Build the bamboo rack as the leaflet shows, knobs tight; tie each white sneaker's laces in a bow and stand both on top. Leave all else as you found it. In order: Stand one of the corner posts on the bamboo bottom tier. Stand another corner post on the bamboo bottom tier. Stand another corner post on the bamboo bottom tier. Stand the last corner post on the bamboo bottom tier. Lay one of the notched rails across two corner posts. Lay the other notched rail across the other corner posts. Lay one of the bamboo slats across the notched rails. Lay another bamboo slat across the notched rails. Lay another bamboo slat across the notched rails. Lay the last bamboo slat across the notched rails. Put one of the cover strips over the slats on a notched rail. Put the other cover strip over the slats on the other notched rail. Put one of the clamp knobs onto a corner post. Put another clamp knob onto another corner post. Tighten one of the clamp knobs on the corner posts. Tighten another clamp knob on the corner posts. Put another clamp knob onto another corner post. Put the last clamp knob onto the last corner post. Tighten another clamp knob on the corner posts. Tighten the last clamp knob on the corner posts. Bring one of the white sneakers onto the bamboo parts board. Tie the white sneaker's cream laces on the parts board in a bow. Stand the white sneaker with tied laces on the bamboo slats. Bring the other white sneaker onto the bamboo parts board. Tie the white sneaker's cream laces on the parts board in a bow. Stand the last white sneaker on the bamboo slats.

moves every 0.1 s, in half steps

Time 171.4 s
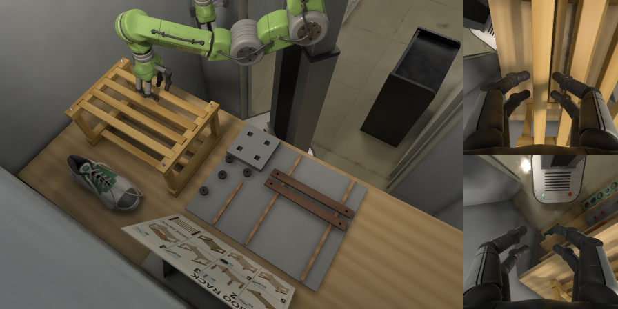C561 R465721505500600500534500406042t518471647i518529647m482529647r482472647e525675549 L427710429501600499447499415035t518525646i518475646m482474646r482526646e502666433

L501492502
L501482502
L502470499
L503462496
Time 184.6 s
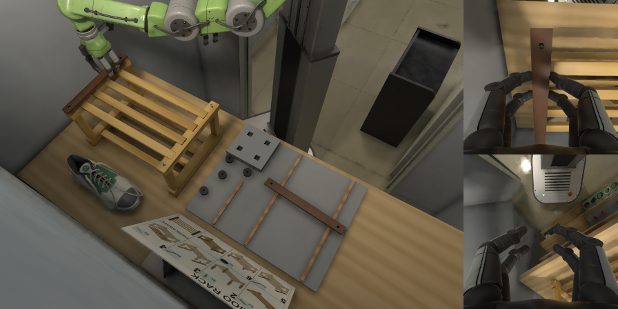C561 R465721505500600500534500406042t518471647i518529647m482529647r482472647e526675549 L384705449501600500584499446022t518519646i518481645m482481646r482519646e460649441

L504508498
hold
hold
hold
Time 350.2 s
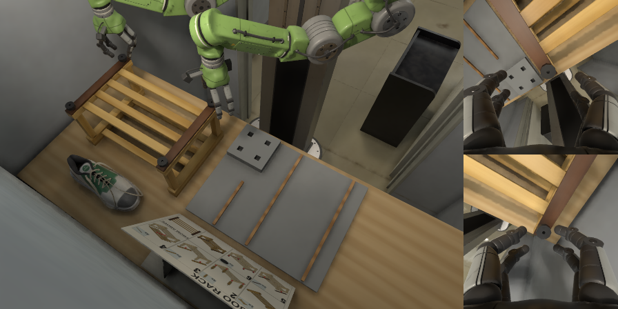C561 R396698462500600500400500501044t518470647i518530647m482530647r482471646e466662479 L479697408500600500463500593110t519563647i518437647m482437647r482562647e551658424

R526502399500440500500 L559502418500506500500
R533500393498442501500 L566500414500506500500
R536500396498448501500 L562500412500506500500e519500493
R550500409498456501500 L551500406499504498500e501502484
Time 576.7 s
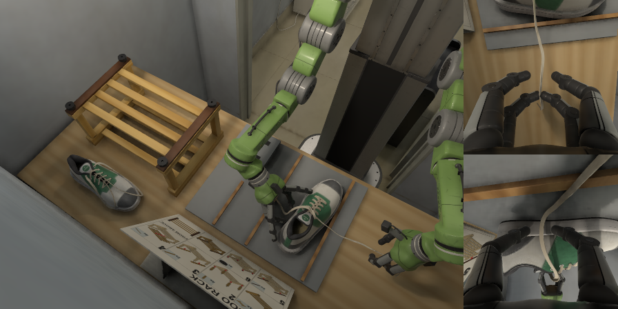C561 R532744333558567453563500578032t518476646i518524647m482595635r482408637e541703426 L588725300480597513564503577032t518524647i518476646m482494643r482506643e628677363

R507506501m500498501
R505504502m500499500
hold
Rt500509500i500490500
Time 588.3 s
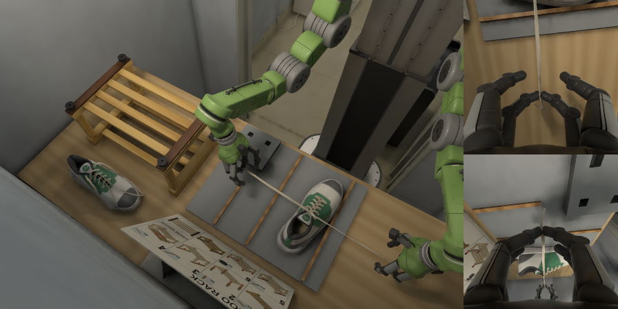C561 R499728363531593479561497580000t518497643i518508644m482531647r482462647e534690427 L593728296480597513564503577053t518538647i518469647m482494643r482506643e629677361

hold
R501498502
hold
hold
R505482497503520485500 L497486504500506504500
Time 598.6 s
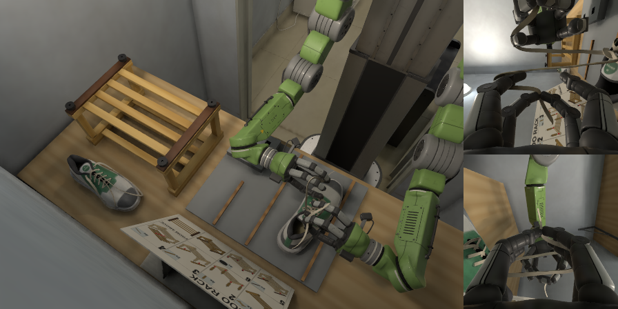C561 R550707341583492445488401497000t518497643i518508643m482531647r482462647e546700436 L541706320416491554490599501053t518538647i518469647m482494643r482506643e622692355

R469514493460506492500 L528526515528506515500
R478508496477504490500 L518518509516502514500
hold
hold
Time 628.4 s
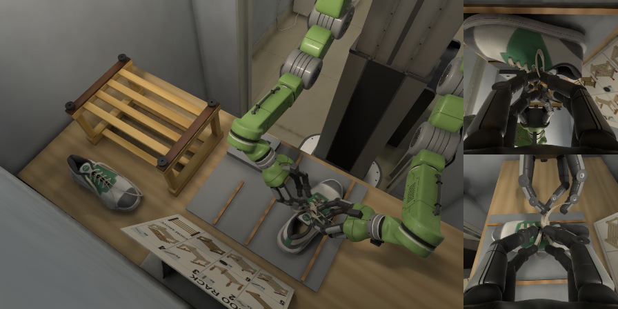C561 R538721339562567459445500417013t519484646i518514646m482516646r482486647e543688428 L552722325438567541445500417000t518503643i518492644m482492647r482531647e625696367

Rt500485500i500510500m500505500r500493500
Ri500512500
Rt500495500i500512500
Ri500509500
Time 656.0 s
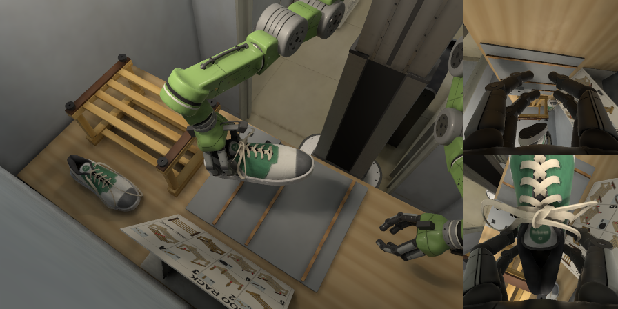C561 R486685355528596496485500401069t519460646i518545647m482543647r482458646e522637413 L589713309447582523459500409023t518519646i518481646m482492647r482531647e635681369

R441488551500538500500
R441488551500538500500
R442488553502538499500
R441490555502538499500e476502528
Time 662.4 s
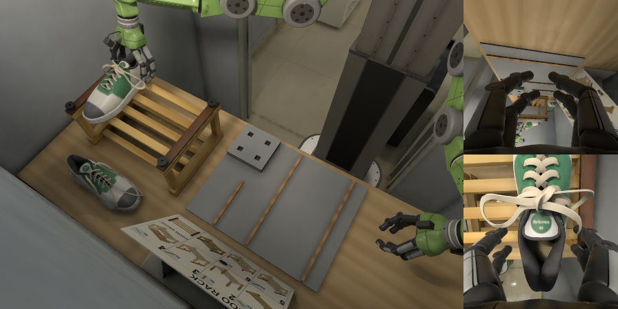C561 R410697441484596476417500555106t519439646i518561647m482561646r482439647e497642453 L589713310448582523459500409023t518519646i518481646m482492647r482531647e635681369

hold
hold
R507480505e501502502 Le499498498
R509464509
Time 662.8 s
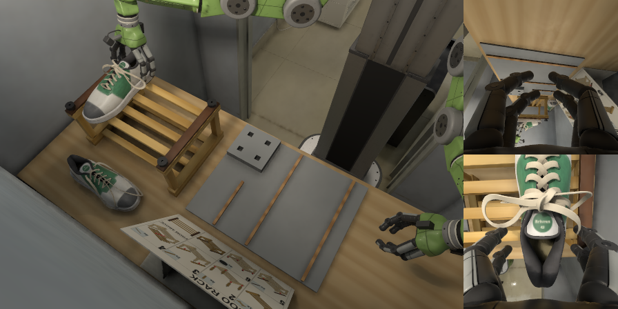C561 R410696441484596476417500555106t519439646i518561647m482561646r482439647e497642453 L589713310448582523459500409023t518519646i518481646m482492647r482531647e635681369

R511456512
R511454512
R513442516
R514432518e499472507
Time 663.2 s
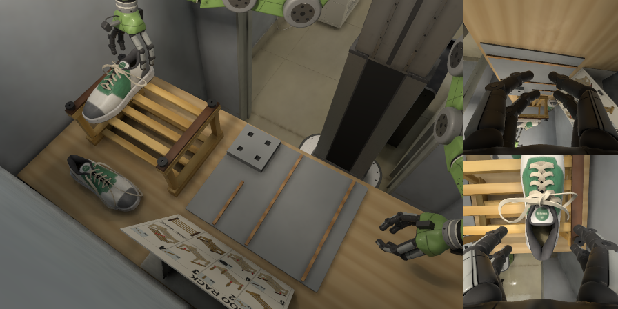C561 R412684445484596477417500556106t519439646i518561647m482561646r482439647e498638455 L589713310448582523459500409023t518519646i518481646m482492647r482531647e635681369

R515426519e497474508
R514426518e497468506
R513432516e497466506
R512444514e497474506
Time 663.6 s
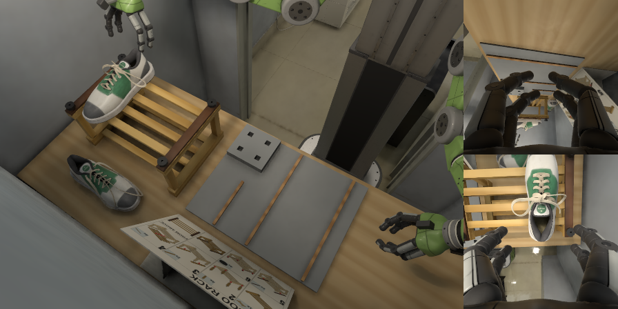C561 R414670448484596477417500556106t519439646i518561647m482561646r482439647e498632456 L589713310448582523459500409023t518519646i518481646m482492647r482531647e635680369

R509466509e497488504
hold
hold
hold
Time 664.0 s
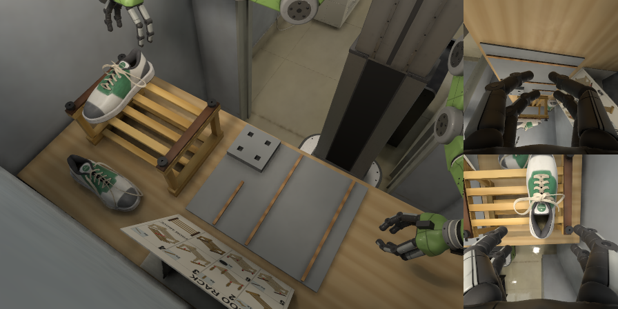C561 R415667449484596476417500555106t519439646i518561647m482561646r482439647e498630457 L589713310448582523459500409023t518519646i518481646m482492647r482531647e635680369

hold
hold
hold
R511500517504488500500t500503501i500497500m500497500r500502500
R517502534510476497500t500504501i500494501m500494501r500505501
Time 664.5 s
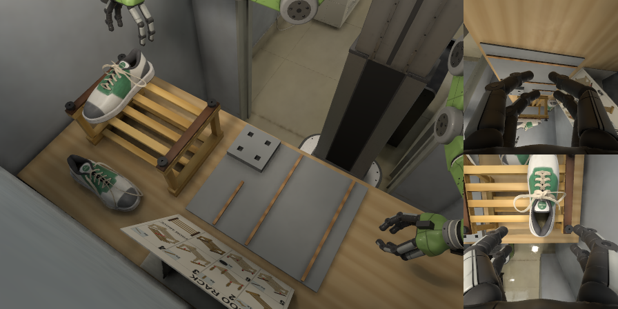C561 R416667451486596478414499551103t519440647i518560647m482560646r482440647e498630457 L589713310448582523459500409023t518519646i518481646m482492647r482531647e635680369

R523502544512468498500t500512502i500483502m500482502r500517502
R523502544514468497500t500501500i500497500m500496500r500503500
R525502544514468497500t500507500i500488500m500488500r500511500
R525502544513468495500t500495499i500508499m500508499r500492499
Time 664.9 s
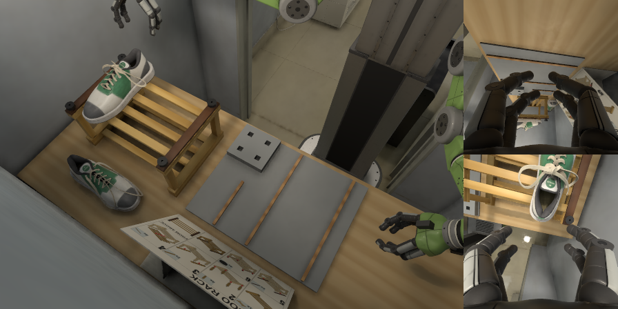C561 R420668460492599485404497529085t519447647i518549648m482548647r482451648e498630459 L589713310448582523459500409023t518519646i518481646m482492647r482531647e635680369

R525502544513468495500r500493499
R523502544514468497500
R523502544514468497500i500504499
R526502545514466497500
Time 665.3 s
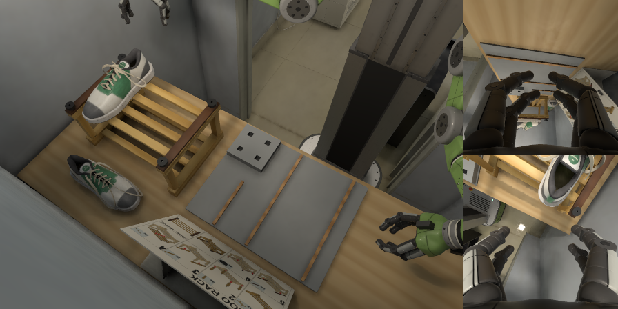C561 R425669469498600493400498505099t519442647i518558647m482557647r482443647e499630461 L589713310448582523459500409023t518519646i518481646m482492647r482531647e635680369

R525502544514468497500m500501500
R522502538512472496500
R514500522508484498500
R506498508
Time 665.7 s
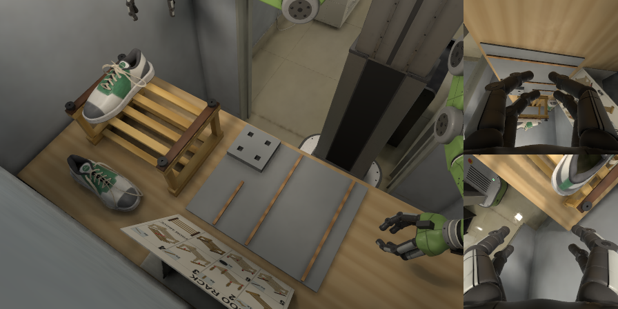C561 R428670476500600500401500489100t519442647i518558647m482558647r482442647e500632462 L589713310448582523459500409023t518519646i518481646m482492647r482531647e635680369

hold
hold
hold
hold
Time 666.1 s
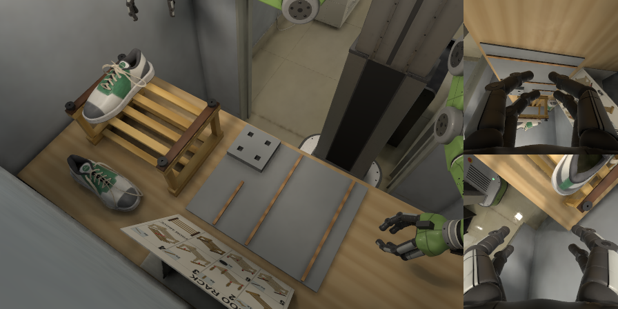C561 R428670476500600500401500489100t519442647i518558647m482558647r482442647e500632462 L589713310448582523459500409023t518519646i518481646m482492647r482531647e635680369

B499496505
B496490513
B494482523
B492475531
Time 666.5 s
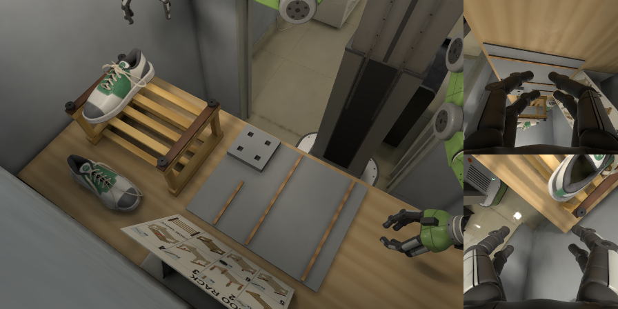C561 R424669471499600501401500484100t519442647i518558647m482558647r482442647e497632462 L593713312446582521464500407023t518519646i518481646m482492647r482531647e635680373

B490467540
B487461548
B486455555
B485450561
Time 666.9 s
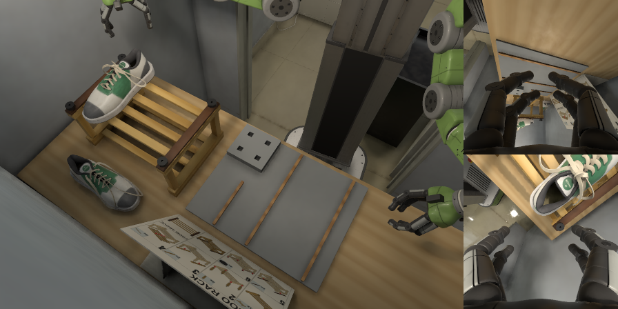C561 R412670460500600500404500472100t519442647i518558647m482558647r482442647e485632459 L598713323444582514476500403023t518519646i518481646m482492647r482531647e634680390

B485445567
B484443571
B483441574
B483439576
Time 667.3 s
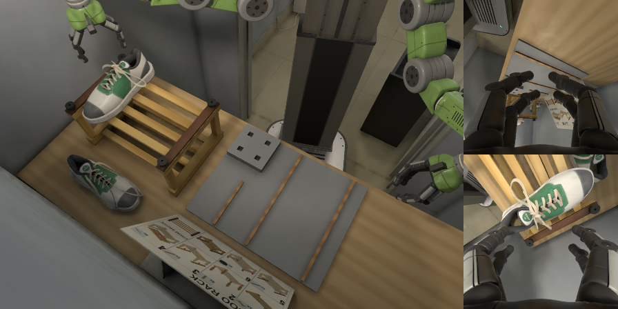C561 R393670434500600500413500450100t519442647i518558647m482558647r482442647e467632451 L606713344443582501499500400023t518519646i518481646m482492647r482531647e627680414

B483438576
B483438576
B483440574
B484443571
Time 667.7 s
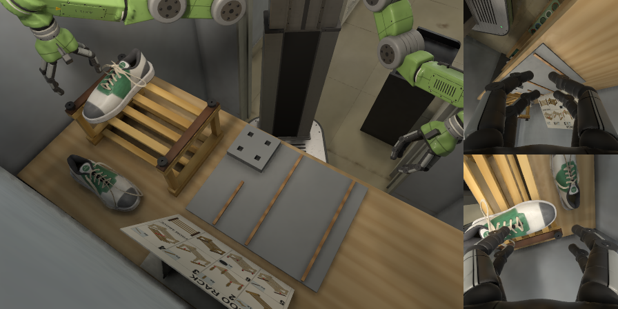C561 R381670406500600500426500433100t519442647i518558647m482558647r482442647e450632439 L609713366444582488521500402023t518519646i518481646m482492647r482531647e614680438

B484446566
B485451560
B487456555
B489462548
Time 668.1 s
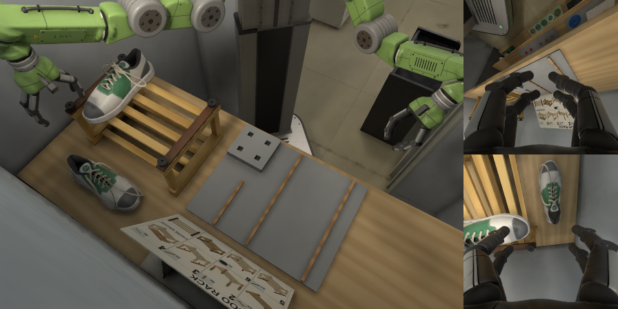C561 R377670383500600500439500421100t519442647i518558647m482558647r482442647e438632426 L608713382447582478537500407023t518519646i518481646m482492647r482531647e600680455

B490468540
B492475530
B494483521
B497491512
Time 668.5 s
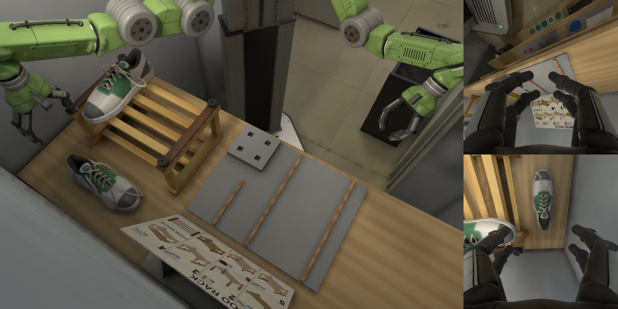C561 R376670371500600500446500416100t519442647i518558647m482558647r482442647e433632419 L606713390449582474545500411023t518519646i518481646m482492647r482531647e591680463

hold
hold
hold
hold
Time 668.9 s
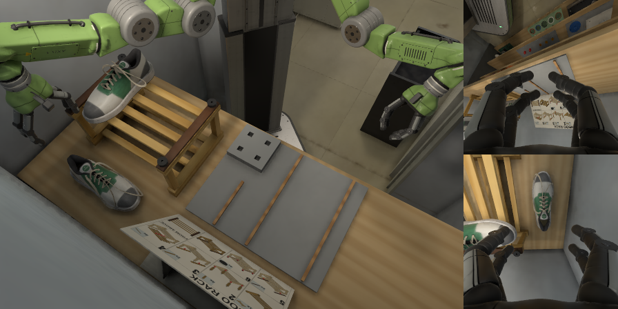C561 R377670371499600500446500416100t519442647i518558647m482558647r482442647e433632418 L608713390449582474545500411023t518519646i518481646m482492647r482531647e591680463

hold
hold
hold
hold
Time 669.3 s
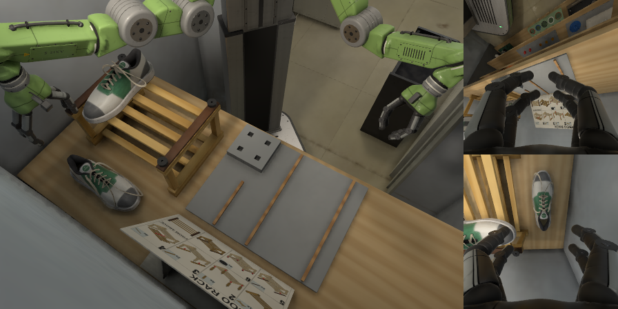C561 R376670371500600500446500416100t519442647i518558647m482558647r482442647e432632418 L607713390449582474545500411023t518519646i518481646m482492647r482531647e590680463

hold
R497522504
R487548505e493528499
R478572505
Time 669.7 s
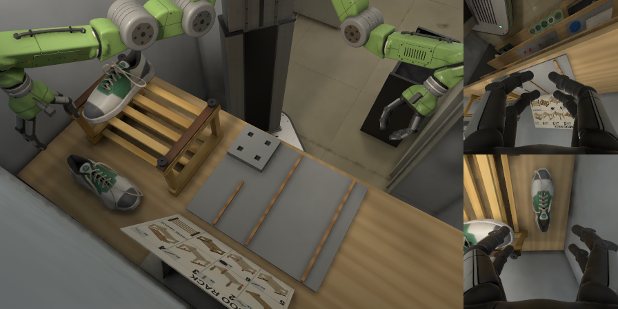C561 R375677371500600500446500416100t519442647i518558647m482558647r482442647e432635418 L607713390449582474545500411023t518519646i518481646m482492647r482531647e591680463

R474582502
R474588502498498501500
R477588503
R484588504
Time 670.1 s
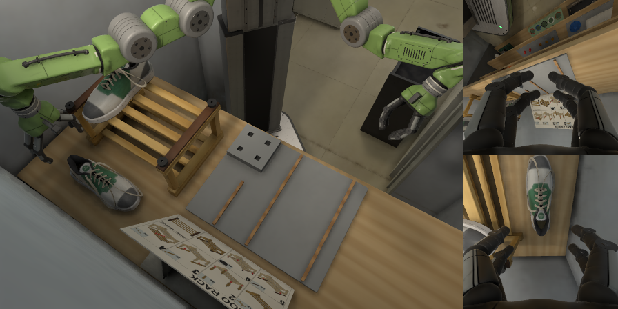C561 R369696371501600500447500415100t519442647i518558647m482558647r482442647e429645418 L607713390449582474545500411023t518519646i518481646m482492647r482531647e591680463

R489590506
R497590506
R501588506
R503578505
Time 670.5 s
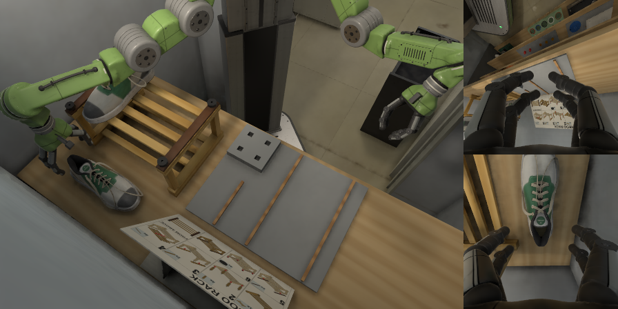C561 R368715372500600500447500415100t519442647i518558647m482558647r482442647e429654419 L607713390449582474545500411023t518519646i518481646m482492647r482531647e591680463

R502562504
R502534504
R502510504
hold
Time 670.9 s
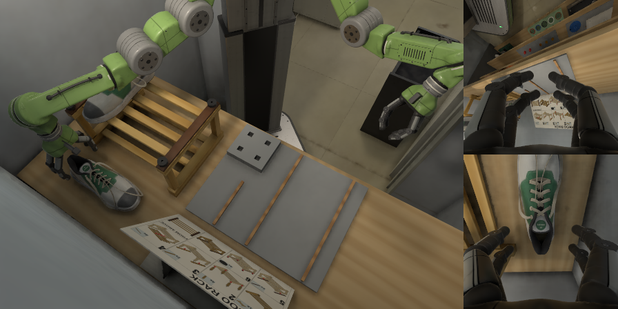C561 R368722372500600500447500415100t519442647i518558647m482558647r482442647e430658419 L607713390449582474545500411023t518519646i518481646m482492647r482531647e591680463

hold
R501516502
R501536502
R501548502
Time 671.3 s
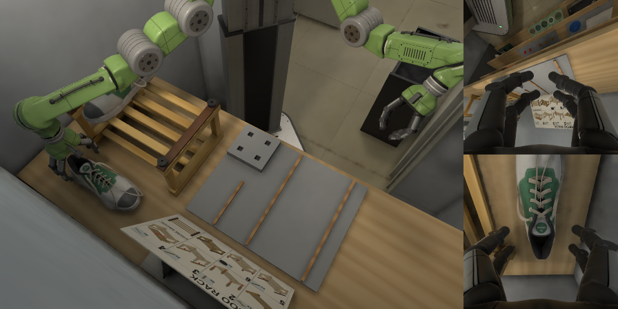C561 R368726372500600500447500415100t519442647i518558647m482558647r482442647e430659419 L607713390449582474545500411023t518519646i518481646m482492647r482531647e591680463

R501550502
R502550504
R501546502
R501538502
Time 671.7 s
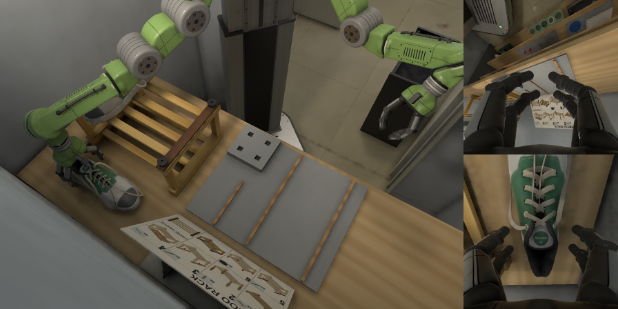C561 R368738372500600500447500416100t519442647i518558647m482558647r482442647e429661418 L607713390449582474545500411023t518519646i518481646m482492647r482531647e591680463

R502532504
R502530504
R501526502
R501516502
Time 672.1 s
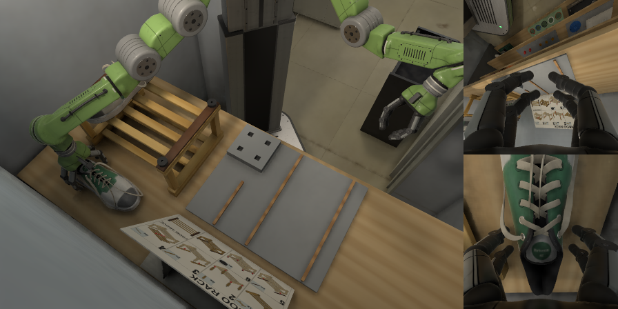C561 R368744372500600500447500415100t519442647i518558647m482558647r482442647e428662418 L607713390449582474545500411023t518519646i518481646m482492647r482531647e591680463

hold
hold
hold
Rt500506500i500494500m500495500r500505500
Rt500512500i500489500m500490500r500510500
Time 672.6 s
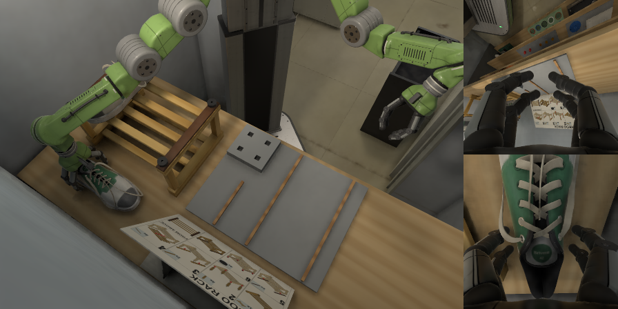C561 R368744372500600500447500415098t519443647i518557647m482557647r482443647e428662418 L607713390449582474545500411023t518519646i518481646m482492647r482531647e591680463

Rt500511500i500488500m500489500r500511500
Rt500507500i500488500m500489500r500511500
Rt500495500i500488500m500489500r500511500
Rt500492500i500488500m500488500r500512500
